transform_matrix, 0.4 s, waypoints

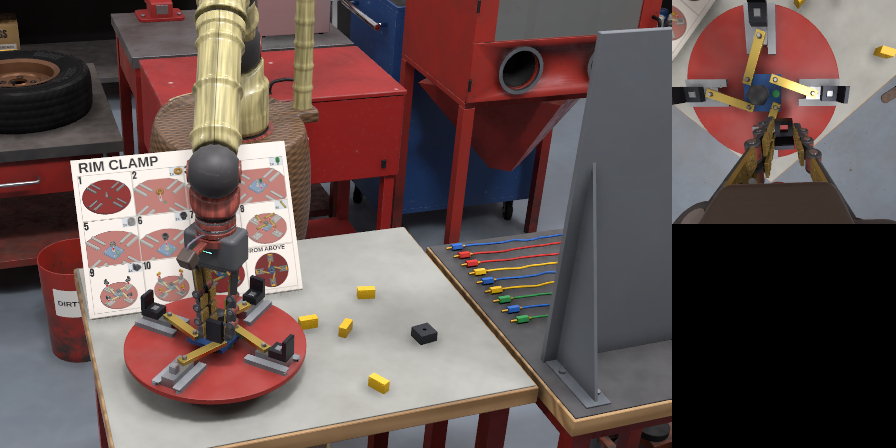R 720 -243 139, 0 1 -100, 73 69 1, 27. Base. Camera 2006 -618 1041, -81 36 -47, 39 92 4
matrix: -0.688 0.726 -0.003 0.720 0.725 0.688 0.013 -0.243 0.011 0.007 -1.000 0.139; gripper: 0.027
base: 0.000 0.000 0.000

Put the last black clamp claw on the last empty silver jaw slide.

matrix: -0.662 0.750 0.002 0.737 0.750 0.662 0.002 -0.322 0.000 0.003 -1.000 0.124; gripper: 0.018
